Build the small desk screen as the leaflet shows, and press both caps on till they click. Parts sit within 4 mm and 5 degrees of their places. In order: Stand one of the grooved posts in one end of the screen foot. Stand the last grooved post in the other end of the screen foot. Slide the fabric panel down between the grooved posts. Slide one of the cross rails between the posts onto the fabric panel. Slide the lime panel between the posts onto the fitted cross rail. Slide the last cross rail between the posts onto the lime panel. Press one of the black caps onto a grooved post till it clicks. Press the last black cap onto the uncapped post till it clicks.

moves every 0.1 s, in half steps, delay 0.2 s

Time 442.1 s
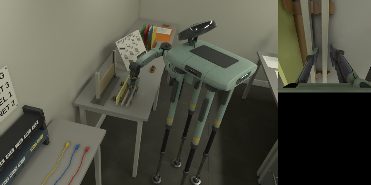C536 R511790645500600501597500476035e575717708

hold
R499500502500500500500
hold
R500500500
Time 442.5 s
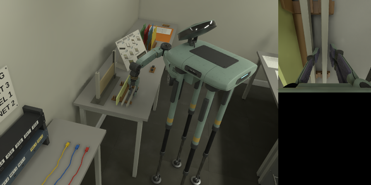C536 R511790645499600500597501476020e575717708

hold
hold
hold
hold
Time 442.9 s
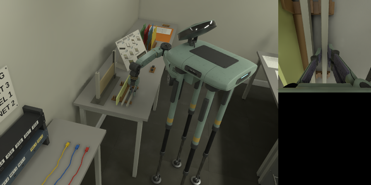C536 R511790645500600500597500476015e575717708

hold
R500484500
R498466499
R492436503
R482412505
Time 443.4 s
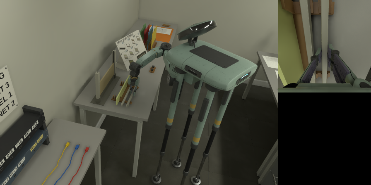C536 R511787645500600500597500476015e575716707

R462402511e487464490
R442404517
R426410521
R422412522
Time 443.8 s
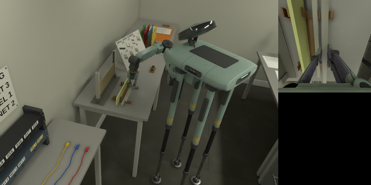C536 R506771646500600500597500476015e573708705

R422414522
R422416522
R421414523e445472471
R421416523
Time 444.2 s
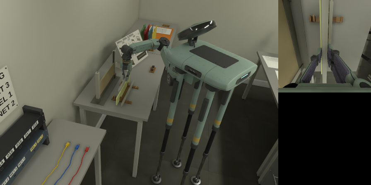C536 R490753651500600500597500476015e563701700

R424416522
R424414522
R426420521
R432426519
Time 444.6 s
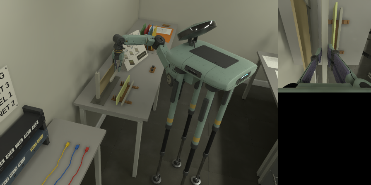C536 R474736655500600500597500476015e552695693

R447444515
R466464511
R484484506
R495494502
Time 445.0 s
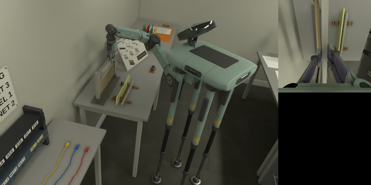C536 R462722658500600500597500476015e542690684

hold
hold
R489500504
R479502508
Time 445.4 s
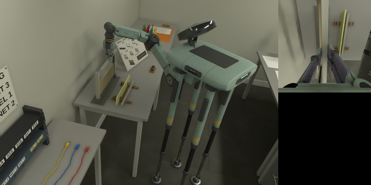C536 R460721659500600501597500476015e542690684

R472504509501500498500
R473506507
R482510505
R493518501
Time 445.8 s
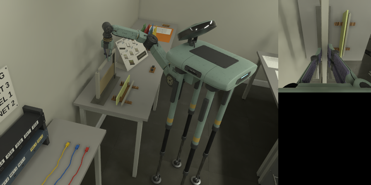C536 R456721660501600501597499476015e537691681

R499520502
R500524500
R500532500
R500546500
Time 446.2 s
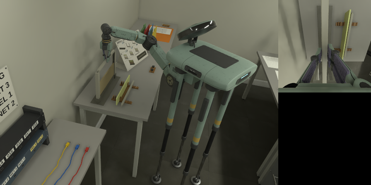C536 R455725661500600501597500476015e537693682

R500566500
R500584500e505540527
R502586501e505544527
R502576501
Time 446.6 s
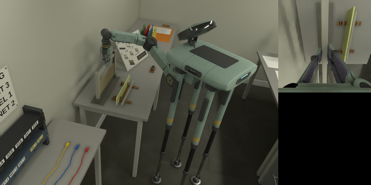C536 R455739661500600501597500476015e538698686

R500554500
R500532500
R500514500
hold
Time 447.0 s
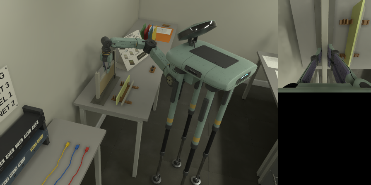C536 R455751661501600501597500476015e539704689

hold
R499502502500500500518
hold
hold
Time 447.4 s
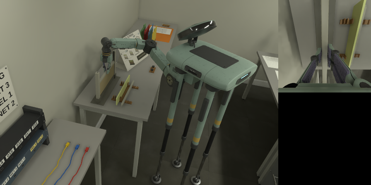C536 R455751661500600501597500476017e539704689

hold
hold
hold
R500492500
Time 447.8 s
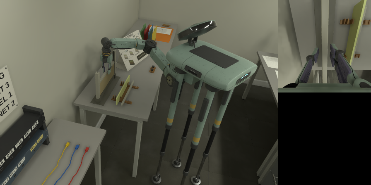C536 R455751661500600501597500476033e539704689

R501478498
R511460496
R528444491
R554454483
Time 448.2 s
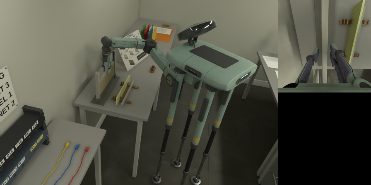C536 R455747660500600501597500476033e539702689

R580488473
R599524470
R602538469498500499500e575512543
R599552470e568522540
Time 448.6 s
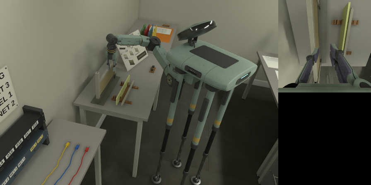C536 R470743656500600501597501476033e550698694

R585566473
R569584479498500499500
R546594486
R526586492
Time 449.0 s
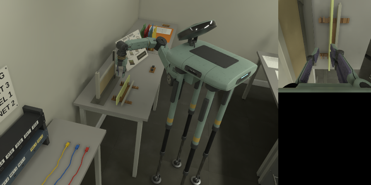C536 R489759651499600501597501476033e562703701

R511560496
R503536499
hold
R500502500
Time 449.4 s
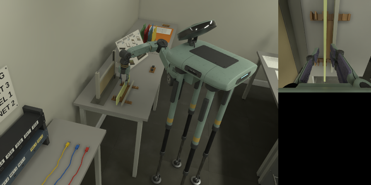C536 R491769650500600500597500476033e564708703

hold
R500500500
R500508500
R500520500
R500534500e494522504
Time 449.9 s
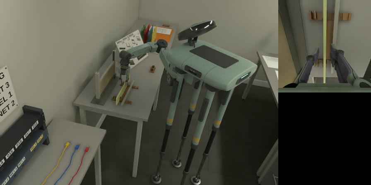C536 R491770650500600500597500476033e564709703

R501548498
R501552498
R501544498
R500528500498500499500
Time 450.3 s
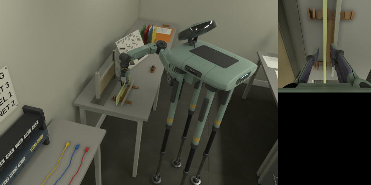C536 R491778650500600500597500476033e563713704

R500512500
hold
hold
R500500500500500500466
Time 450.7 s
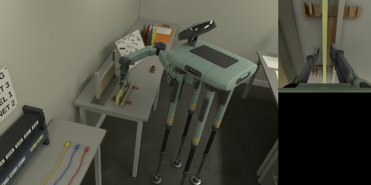C536 R491783650500600499597500476033e563715705

hold
hold
hold
hold
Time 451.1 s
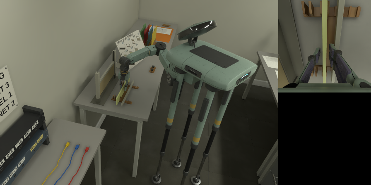C536 R491783650500600499597500476018e563715705

hold
hold
hold
hold
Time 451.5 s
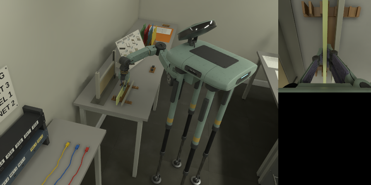C536 R491783650500600499597500476008e563715705

hold
R500484500
R500464500
R500432500
R497406501
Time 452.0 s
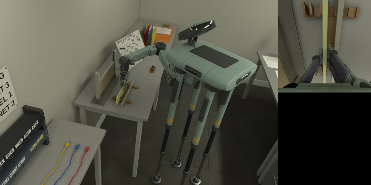C536 R491778650500600499597500476008e563714704

R485390504e494454484
R470392508e482460481
R454396514e471460476
R443398518e462458472
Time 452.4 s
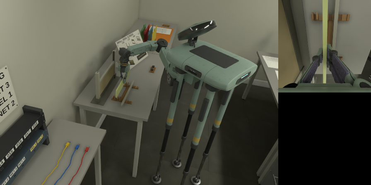C536 R488759650500600499597500476008e563705702

R439400518502500501500e458460468
R437400517
R439404518
R439400518
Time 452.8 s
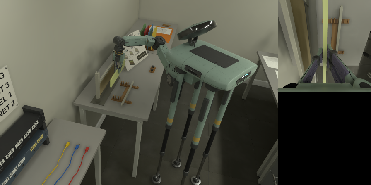C536 R476739654501600499597499476008e554697695

R441404519
R446410517
R459434512
R472456509
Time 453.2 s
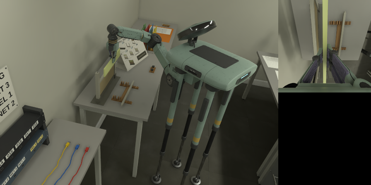C536 R464719658501600499597499476008e544689685

R487482505
R497492503
hold
hold
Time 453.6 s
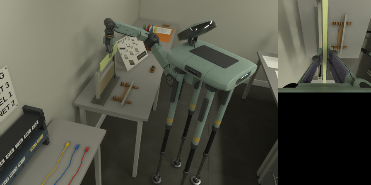C536 R461713659500600500597500476008e541687681

R489500504
R480500506
R472502509498500499500
R472504509
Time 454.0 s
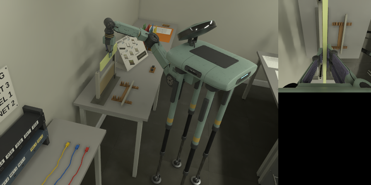C536 R459713659500600500597500476008e539687680

R481508507
R493514501500500500500
R500518500
R499520502
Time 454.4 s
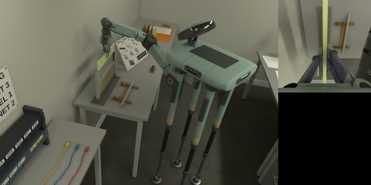C536 R455715660501600499597499476008e536689678

R499526502
R500534500
R501552498
R501570498
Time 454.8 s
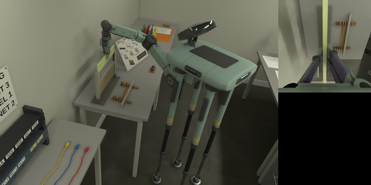C536 R455720661501600499597499476008e537691680

R500576500e505540528
R500568500
R500548500
R500526500
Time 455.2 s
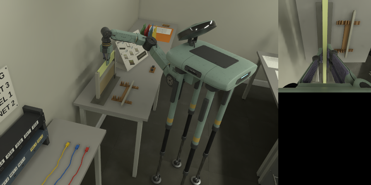C536 R454735661501600499597499476008e538698685

R500510500
hold
hold
R500502500500500500523
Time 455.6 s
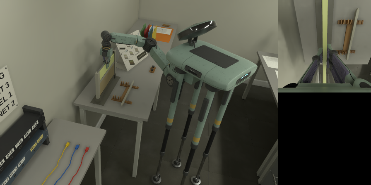C536 R455738661500600499597499476008e538699687

hold
hold
hold
hold
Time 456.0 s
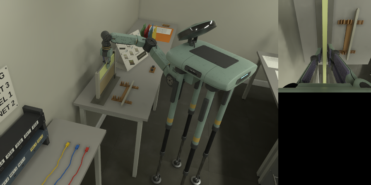C536 R455739661500600499597499476025e538699687

hold
R500492500
R500476500
R500450500
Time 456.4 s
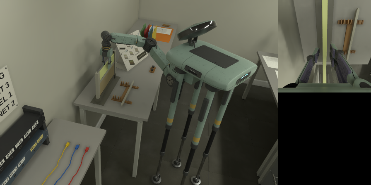C536 R455738661501600499597499476032e538699686

R499418502
R515418496500500500503
R543442487
R568494481
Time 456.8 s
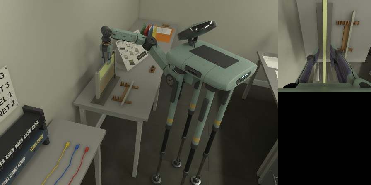C536 R455724660500600499597499476032e538693683

R578542478
R581576477500500500500
R581586477e563532551
R581586476e560536547
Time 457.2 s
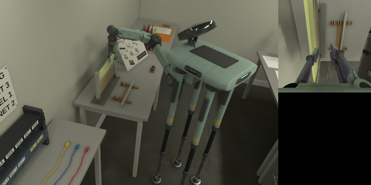C536 R472732656500600500597500476035e550693691

R580584475e557534539
R580588475e555532534
R576592478500500500500e550536530
R569598479e542542528
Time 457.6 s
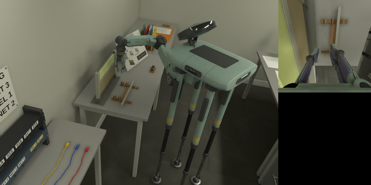C536 R486747652499600500597501476035e562699699

R561604482
R546604486
R533604491
R518588495
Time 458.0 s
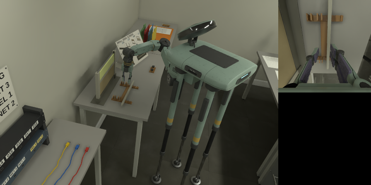C536 R499770648499600500597501476035e570708704

R510566498
R503536499
hold
R500504500
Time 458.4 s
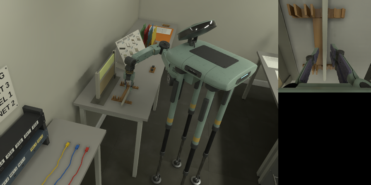C536 R501782647499600500597501476035e570713706

hold
R500500500
R500508500
R500522500
R500534500e493520501
